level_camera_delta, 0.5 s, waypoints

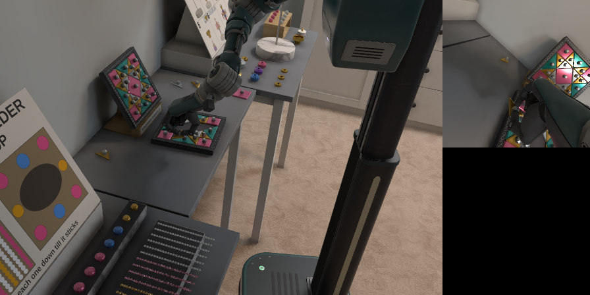R -60 783 1103, -5 100 0, -98 -5 18, 1, tips 18 34 106, 19 57 108, 6 44 65, -10 41 58, -22 41 52. Base. Camera 1640, 5 60 80, 100 -8 0

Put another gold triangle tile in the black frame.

R475513582500554500499t500503499i501495498m500500500r500500501l500500500 B500501500
